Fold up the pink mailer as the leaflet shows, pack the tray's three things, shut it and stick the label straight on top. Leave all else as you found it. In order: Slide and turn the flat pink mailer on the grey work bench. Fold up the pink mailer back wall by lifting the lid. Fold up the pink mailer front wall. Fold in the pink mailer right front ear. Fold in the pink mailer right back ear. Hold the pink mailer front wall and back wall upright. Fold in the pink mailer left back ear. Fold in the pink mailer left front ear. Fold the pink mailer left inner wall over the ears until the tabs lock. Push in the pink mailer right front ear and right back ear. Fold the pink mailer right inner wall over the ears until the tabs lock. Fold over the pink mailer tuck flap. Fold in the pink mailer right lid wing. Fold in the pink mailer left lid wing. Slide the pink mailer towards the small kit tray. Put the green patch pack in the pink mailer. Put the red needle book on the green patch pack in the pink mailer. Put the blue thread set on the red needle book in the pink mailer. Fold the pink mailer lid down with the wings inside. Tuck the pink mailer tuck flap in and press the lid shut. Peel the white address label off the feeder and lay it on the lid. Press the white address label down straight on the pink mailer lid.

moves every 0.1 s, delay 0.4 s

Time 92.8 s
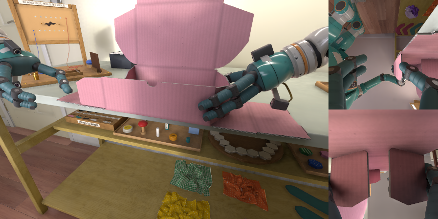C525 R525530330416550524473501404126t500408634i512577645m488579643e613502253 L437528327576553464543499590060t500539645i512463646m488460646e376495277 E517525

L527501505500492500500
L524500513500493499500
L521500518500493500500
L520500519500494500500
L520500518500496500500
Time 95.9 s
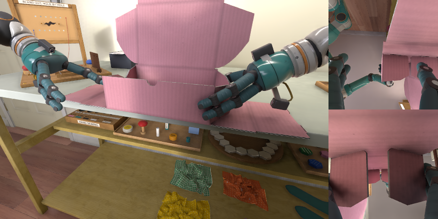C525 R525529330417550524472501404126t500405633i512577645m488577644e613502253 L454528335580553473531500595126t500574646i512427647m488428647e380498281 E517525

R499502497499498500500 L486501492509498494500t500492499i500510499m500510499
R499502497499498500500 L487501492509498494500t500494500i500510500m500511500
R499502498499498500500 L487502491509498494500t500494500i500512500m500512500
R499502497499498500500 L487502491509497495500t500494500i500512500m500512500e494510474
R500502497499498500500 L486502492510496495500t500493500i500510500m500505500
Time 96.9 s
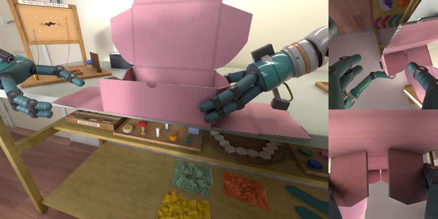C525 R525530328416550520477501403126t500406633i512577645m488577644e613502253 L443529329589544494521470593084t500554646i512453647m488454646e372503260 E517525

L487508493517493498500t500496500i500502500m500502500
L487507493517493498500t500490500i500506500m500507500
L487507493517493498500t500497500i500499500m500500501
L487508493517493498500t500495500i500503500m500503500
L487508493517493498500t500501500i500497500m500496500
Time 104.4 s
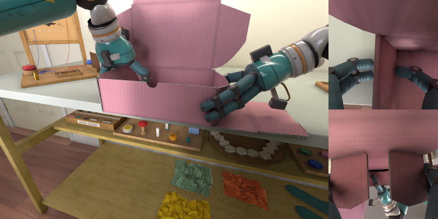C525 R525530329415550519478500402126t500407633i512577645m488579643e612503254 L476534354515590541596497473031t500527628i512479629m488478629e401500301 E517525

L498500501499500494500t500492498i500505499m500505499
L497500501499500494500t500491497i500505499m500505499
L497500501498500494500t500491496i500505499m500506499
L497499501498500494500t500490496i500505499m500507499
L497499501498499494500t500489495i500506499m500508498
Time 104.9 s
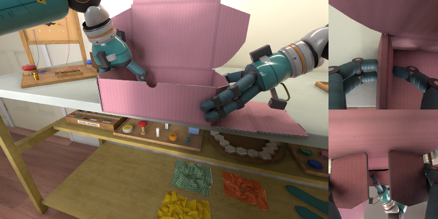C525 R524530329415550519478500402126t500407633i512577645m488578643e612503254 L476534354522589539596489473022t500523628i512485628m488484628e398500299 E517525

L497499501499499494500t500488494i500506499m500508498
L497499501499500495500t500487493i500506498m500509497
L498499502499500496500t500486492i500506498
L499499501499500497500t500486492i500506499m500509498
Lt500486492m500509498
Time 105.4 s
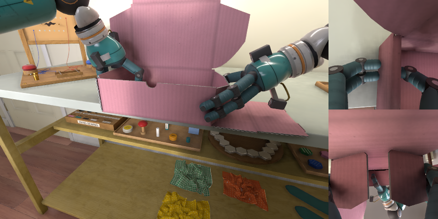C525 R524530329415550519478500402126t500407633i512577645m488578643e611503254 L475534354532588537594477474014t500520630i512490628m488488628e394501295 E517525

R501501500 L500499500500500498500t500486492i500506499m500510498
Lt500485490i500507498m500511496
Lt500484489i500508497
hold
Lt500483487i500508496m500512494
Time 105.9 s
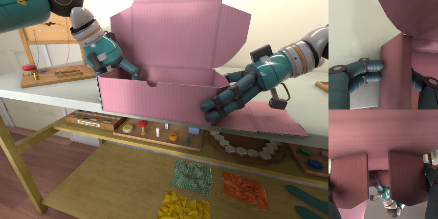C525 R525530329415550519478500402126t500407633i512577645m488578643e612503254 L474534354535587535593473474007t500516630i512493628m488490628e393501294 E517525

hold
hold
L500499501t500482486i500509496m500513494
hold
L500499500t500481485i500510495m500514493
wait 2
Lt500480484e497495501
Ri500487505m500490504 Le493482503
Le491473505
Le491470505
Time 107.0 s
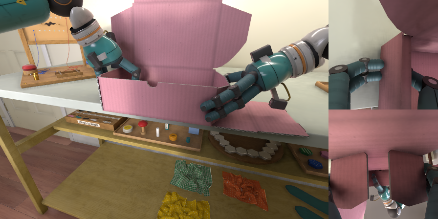C525 R525530330415550519478500402126t500407633i512577645m488578643e612503254 L474534354535587536593473473006t500515631i512493629m488491629e393501294 E517525

Le492471505
Le495471505
Rt500509506i500488504m500491504 L500499500e496473504
Rt500508505i500489504m500492503 L499498501e497475503
Le498485501
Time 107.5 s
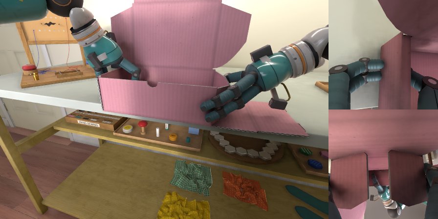C525 R525530330415550519478500402126t500407633i512577645m488578643e612503254 L474534354535587536593473473006t500515631i512493629m488491629e389491296 E517525

Rt500508505i500491503m500493503
Rm500494503 Lt500480483
Rt500509505i500490503
Rt500510506m500492504
Ri500490504 L500500500501499500500t500481483i500509496m500513494
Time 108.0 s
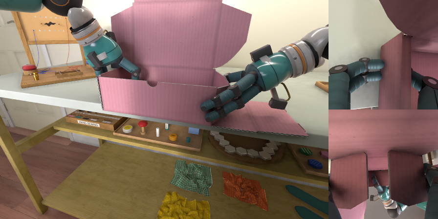C525 R525530330415550519478500402126t500406633i512577645m488578644e612503254 L474534354535587535593473473006t500515631i512493629m488491629e388478298 E517525

Rt500512507i500487504m500488504 L502500502505499505500t500485486i500506498m500510496
Rt500513508i500487505 L503499504509499510500t500487488i500504499m500508497
Rm500489504 L503498503512499511500t500489490i500503499m500506498
Rt500510507i500490504m500494503 L503499502513499510500t500491492i500502500m500505499
Rt500507505i500494503m500497502 L502501501514499507500t500492494m500504500
Rt500505504i500496502m500499501 L500502501513499504500t500494495
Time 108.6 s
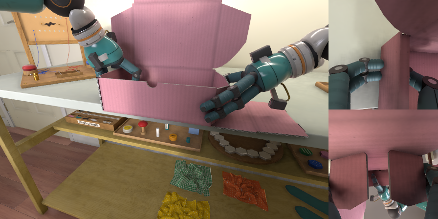C525 R525530330415550519478500402126t500406633i512576645m488578644e612503254 L474534355531587539594478473006t500515630i512493629m488491629e389479299 E517525

Rt500505503i500497501 L500504500510500502500t500494496m500503500
Rt500504503i500497501m500499501 L500506500509500500500t500494496
Ri500499500m500499500 L500510500508500499500t500494496i500502498m500501500
Rt500505504i500498501m500498501 L500513500508500499500
Rt500506504m500497501 L500514500508499499500t500496498i500503497m500502499
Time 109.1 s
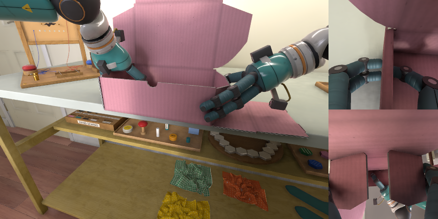C525 R525530330415550520477500403126t500405632i512577645m488578644e612503254 L475534356516579559596501473005t500514628i512492631m488492630e393483302 E517525

Rt500507504i500497501
Rt500506504
Rt500506504 Li500503498
Rt500509506i500494502m500494502 L500513500506499500500t500497499i500502499
Rt500513508i500490503m500490503 L500509500501498502500t500499500i500501500m500501500
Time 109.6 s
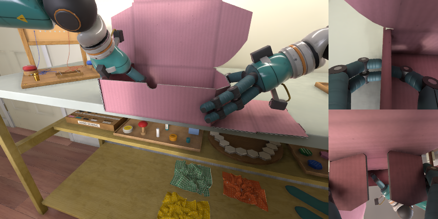C525 R525530330416550520478502403126t500404632i512577645m488579643e612503254 L475534357518575564596502471005t500514629i512491631m488492629e392484301 E517525

Rt500514509m500490504 L501503500497498503500t500501500i500499500m500499500
Rt500515509i500489504 L502499500497499502500t500502500i500498500m500498500
Rt500510506i500492503m500495502 L503497500498499502500t500503500i500496500m500496500
Rt500507504i500495502m500497501 L503497499497499502500t500504499i500495499m500496499
Rt500511506i500491503m500493503 L503498499497499501500t500512500i500485499m500486500
Rt500514508i500488504m500490504 L503498500497500501500t500513501i500484499m500485500
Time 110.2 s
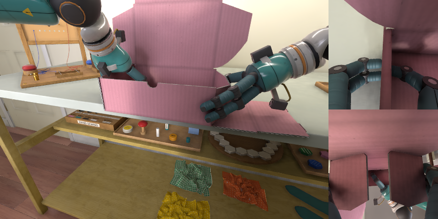C525 R525530330416550520477500403126t500406633i512576645m488577644e612503254 L475534356515580558596503472008t500515630i512491631m488491630e395483303 E517525

Rt500519510i500483505m500485505 L502498499496500501500t500512501i500489499m500486500
Rt500520511i500481506m500484506 L502498499495500501500t500507501i500497500m500495500
L503499499496500501500m500501501
Rt500514508i500487504m500490504 Lt500500499i500502501
Rt500509506i500491504m500494503 L500501500499500501500t500497499
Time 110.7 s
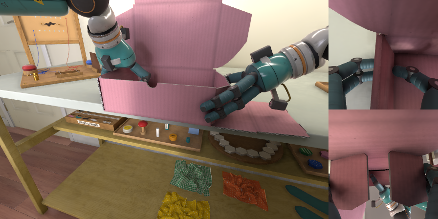C525 R525530330415550519477500403126t500407633i512577645m488578643e612503254 L476533356512583554596504473030t500526630i512478630m488480630e397483305 E517525

L500500500t500496499m500501500
Rt500512507i500488504m500491504 Lt500495499
Rt500511507i500488504 Lt500495499
Rt500509505i500491503m500493503 Lt500495499
Rt500507504i500493503m500495502 Li500503499m500503499
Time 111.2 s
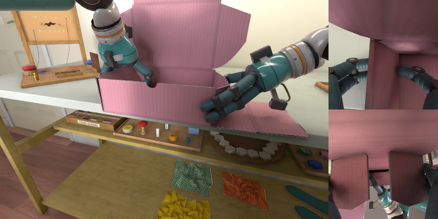C525 R525530329415550519478500402126t500407633i512577645m488578644e612503254 L477532355511586549596504473040t500532630i512476631m488476631e399482306 E517525

Rt500506504
Lt500497499i500504499m500504499
Rt500508505i500491503m500493503
Rt500508505
Rt500507504i500492503m500494503 Lt500498500
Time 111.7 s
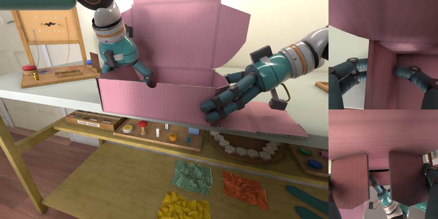C525 R525530329415550519478500402126t500407633i512577645m488579643e612503254 L477532355511587549596504472034t500527629i512476631m488476631e399482306 E517525

hold
Rt500508505i500491503m500492503 L500501500499500499500t500496499i500504499m500503499
Rt500509505 L499503500496500497500t500495498i500506498m500505498e496496499
Ri500489504m500491504 L499505500494500495500t500494498i500507498m500506498
Rt500511507i500488505m500490504 L499505500494500494500t500494498i500506498m500506498
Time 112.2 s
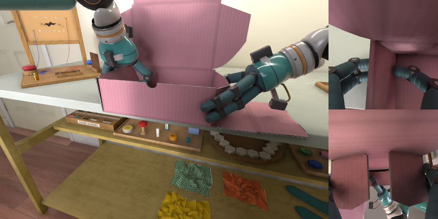C525 R525530329415550519478500402126t500407633i512577645m488579643e612503254 L477532355511587549596504473030t500525629i512478630m488479630e399482306 E517525

Rt500514508i500484505m500486505 L498504500495500495500t500494498i500505499m500506499
Rt500515508i500483505m500485505 L498504499497500495500i500504500m500505500
Rt500514508i500484505m500487505 L498503500498500495500t500494498i500504500m500505500
Rt500513507i500486505m500489504 L498503500498500496500t500494498i500505500m500506500
Rt500508505i500490504m500493503 L497502500498500496500t500493498i500505500m500506499
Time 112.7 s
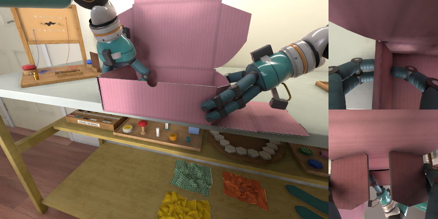C525 R525530329415550519478499402126t500407633i512577645m488578643e612503254 L477533356517589542596494473019t500520628i512484628m488484628e396480305 E517525

Rt500512507i500486505m500489504 L497501500498500495500t500493498i500505500m500507499
Rt500513507i500485505 L497501500499500495500t500492497i500505500m500507499
Rm500488505 L497501501499500496500t500492496i500505499m500508498
L498501501499500497500t500490495i500506499m500509498
L498502501t500489494m500509497
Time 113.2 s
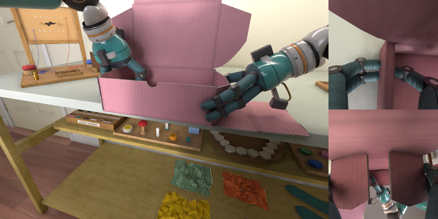C525 R525530329415550519478500402126t500407633i512577645m488578643e612503254 L476533356525589538595485473009t500515627i512489628m488488628e392480302 E517525

L497502501i500506498
L497502501499500499500t500487492i500507498m500510496
hold
L497503501
L497503501500499500500t500486491i500507497m500511495
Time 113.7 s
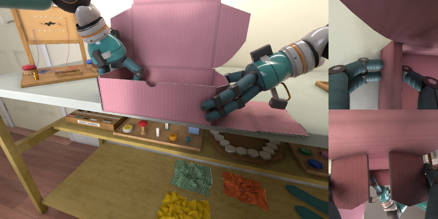C525 R525530330415550519478500402126t500408634i512577645m488578644e612503254 L475533356529588537594480473006t500514629i512492629m488490629e391479301 E517525

Rt500511507 Lt500485490
hold
Lt500484489i500508496m500511494
Rt500511506i500487504m500490503
Rt500509505i500490504m500493503 L498503501502499502500
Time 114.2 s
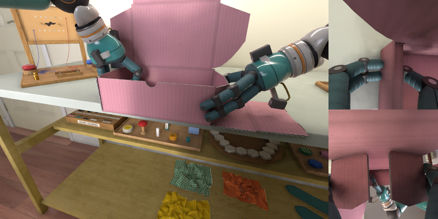C525 R525530330415550518478499402126t500408634i512577645m488578644e611503254 L474533356530588537594479473006t500514629i512493629m488491629e390479300 E517525

Rt500508504i500491503m500494502 L499502501508499506500t500487492i500505498m500509496
Rt500506504i500492503m500496502 L499501500512499508500t500489493i500503499m500507497
Rt500509506i500488504m500491503 L500501500514499509500t500491494i500503499m500506498
Rt500514508i500484505m500487505 L500502501514499508500t500492495i500502499m500505499
L499503501512499505500t500493496m500504499
Rt500511507i500487505m500491504 L499505501510499503500t500494497m500503500
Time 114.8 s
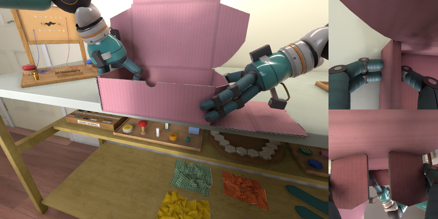C525 R524530330415550518479499402126t500407633i512577645m488578644e611503254 L474533356526587542595485472005t500514629i512492629m488491629e391479301 E517525

Rt500507504i500491503m500495502 L499508501509500502500
Rt500504503i500494503m500497502 L498510500507500501500t500495497m500502500
Rt500506504i500493503m500496502 L498513500507500501500t500496498i500504497m500503499
Rt500507504i500491503m500494502 L498515500507500500500
Rt500507504i500492503 Lm500503500
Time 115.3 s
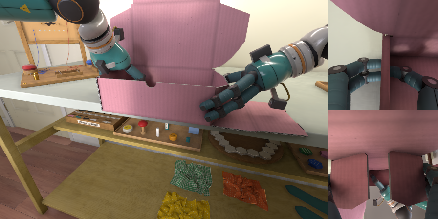C525 R525530330415550519478500402126t500407633i512576645m488577644e612503254 L474533357515577562596503473005t500513628i512491631m488492629e393483302 E517525

Rt500505503i500493502m500495502
Rt500506504i500492503
Rt500510506i500488504m500491503
Rt500513508i500486505m500488505 L498515500t500496499i500503498m500502501
Rt500512507m500489504 L499516500t500497499
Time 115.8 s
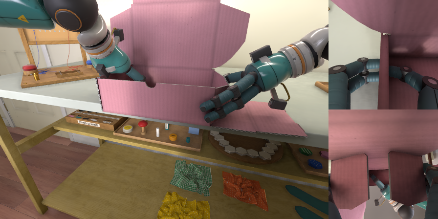C525 R525530330415550519478500402126t500406633i512577645m488578644e612503254 L474533357515574566596505472005t500513628i512491630m488492628e393484302 E517525

Rt500513508i500485505m500489505 L499517500m500501501
Rt500510507i500488505m500491504
L499518500t500498500i500502499
Rt500509505i500489504m500492503
Rt500507504i500491503m500494503
Rt500505503i500493502m500496502 Lm500501501
Ri500494502m500497501
Rt500504503i500496502m500498501 Lt500499500i500501499
Rm500498501 Lt500499500i500501500m500501500
Ri500496502 Lt500502500i500499500m500499500
Rm500498501 Lt500503500i500497500m500497500
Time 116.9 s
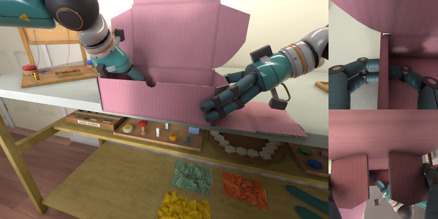C525 R525530330415550519478500402126t500406633i512578645m488579643e612503254 L475533357515574565596505471006t500513628i512490631m488491628e393484302 E517525

Ri500496502m500498501 Lt500504500i500497500
Rt500503502
Ri500497501m500499500 Lt500501500
Rm500499501 Lt500499501i500497500m500497502
Lt500499501
Lm500497502
Rm500498501 Lm500498501
hold
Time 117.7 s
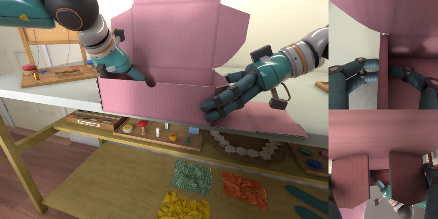C525 R525530330415550519478500402126t500406633i512578645m488580643e612503254 L475533357516574565596505471013t500517628i512487631m488488628e393484302 E517525

hold
Lt500495500i500505499m500505500
hold
Li500505499
Lt500502500i500505500m500505500
Li500500501m500505500
Lt500495497i500504498m500504498
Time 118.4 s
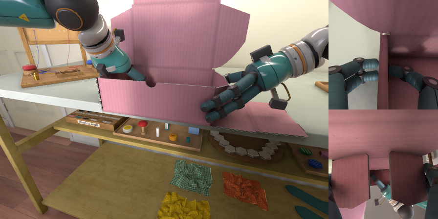C525 R525530330415550519478500402126t500406633i512578644m488581643e612503254 L475533357516574565596505471011t500515629i512486631m488487630e393484302 E517525

Lt500487492i500509494m500508494
Lt500481487i500514491m500513490
Lt500483488i500513492m500513491
Lt500482488i500514492m500514491
hold
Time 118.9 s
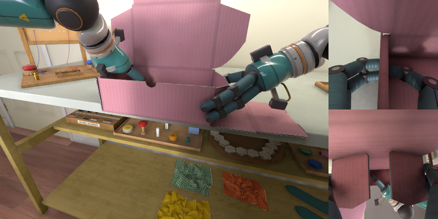C525 R525530330415550519478500402126t500406633i512578644m488581643e612503254 L475533357516574565596505471006t500514629i512490630m488491631e393484302 E517525

L498518500507499501500
L498518500507499502500
L498518500508498503500
L498518500508498504500
L498518500508499505500
L498518500508498506500
L498518500508497506500
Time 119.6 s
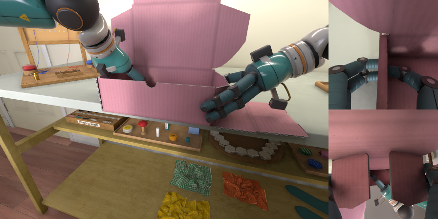C525 R525530330415550519478500402126t500406633i512578644m488581643e612503254 L475533357515574565595506471004t500512629i512490630m488491630e393484302 E517525

L498518500508497506500
L498518500508497507500
L498518500508497507500
hold
hold
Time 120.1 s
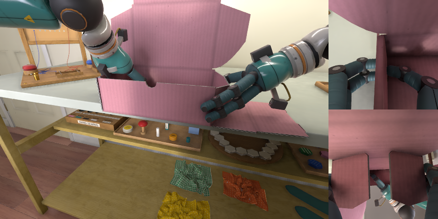C525 R525530330415550519478500402126t500406633i512578644m488581643e612503254 L475533357512574566594512469005t500513629i512490631m488492630e395485303 E517525

Lt500489494i500509495m500508495
Lt500499500i500501500m500501500
Lt500501500i500499500m500499500
Lt500503500i500497500m500497500
Lt500503500i500496500m500496500
Lt500505500i500495500m500492500
hold
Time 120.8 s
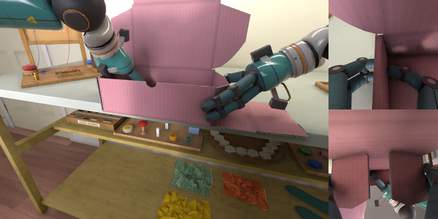C525 R525530330415550519478500402126t500406633i512578644m488581643e612503254 L475533357510573567594516469006t500513629i512489631m488492631e396485303 E517525

Lt500503500
Lt500499500
hold
hold
L500517499
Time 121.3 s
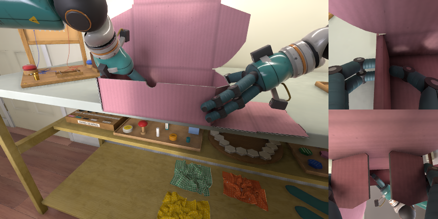C525 R525530330415550519478500402126t500406633i512578644m488581643e612503254 L474533357508574567594518470018t500519629i512484631m488485631e396485304 E517525

L500516499
L500514499
L500511499
L501509500
L501506500
L501504499
L501503499t500499500
hold
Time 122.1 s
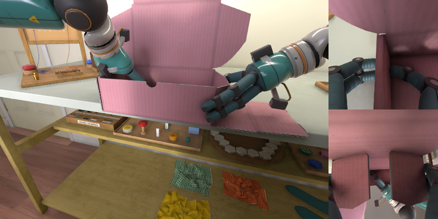C525 R525530330415550519478500402126t500406633i512579644m488581643e612503254 L474533357507573567594518470018t500518629i512483631m488484631e396485304 E517525

hold
hold
L501508499
L501512499
L501515499
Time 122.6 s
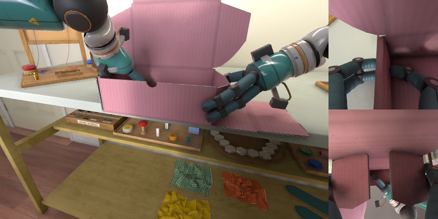C525 R525530329415550519478500402126t500406633i512579644m488581643e612503254 L474532357507571570594519471018t500518630i512483631m488484631e396486304 E517525

L501518499
L500518499
hold
hold
hold
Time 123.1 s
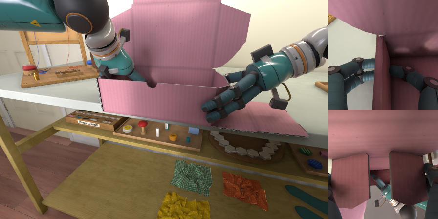C525 R525530330415550519478500402126t500406633i512579644m488581643e612503254 L474533357507572569594519471017t500518630i512483631m488484631e397486304 E517525

L498513502t500504500i500496499m500496500
L499513501t500506500i500495499m500494500
L500514501m500495500
L500514500i500497500
L500511501
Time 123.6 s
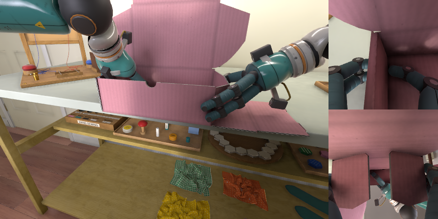C525 R525530330415550519478500402126t500406633i512579644m488581643e612503254 L475534356505573568594520471017t500517630i512483631m488484631e398487304 E517525

L501507500
L500508500504500499500
L500508500
hold
hold
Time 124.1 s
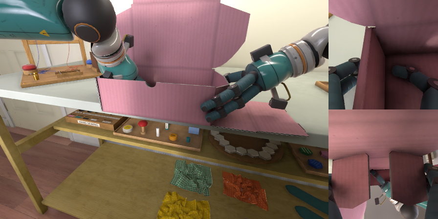C525 R525530330415550519478500402126t500407633i512579644m488581643e612503254 L476536356505571570594521472028t500523629i512478630m488478631e399489305 E517525

L499501501t500493500i500505500m500505500
L499495501
L499492501t500498500m500505500
L499490501503499498500i500499500m500505500
L498490501501500498500m500505500
L498492501500500497500i500501499m500500499
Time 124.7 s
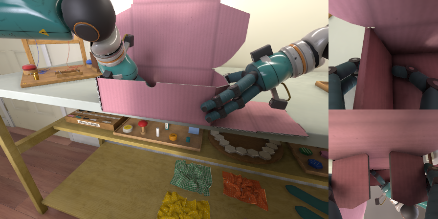C525 R525530330415550519478500402126t500407633i512579644m488581643e612503254 L476535356505572570594520472024t500521630i512480631m488480631e399489304 E517525

L498495501500500496500t500498499i500504499m500502499e493492497
L498497500499501495500t500497498i500505498m500503497
L498498500498501493500m500504498
L498499500498501492500
Rt500501501 L499499500498502492500
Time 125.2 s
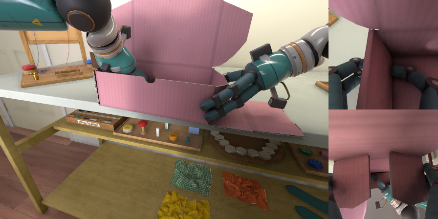C525 R524530330415550519478500402126t500407634i512578644m488581643e612503254 L475531356506570571595518474023t500521630i512480631m488483632e398487304 E517525

Rt500505504i500508495m500504497 L499499499498502493500
Rm500505496 L500499499498502495500
Ri500508495 Lt500499500
Ri500505497 Lm500507497
Ri500503498 Li500503499
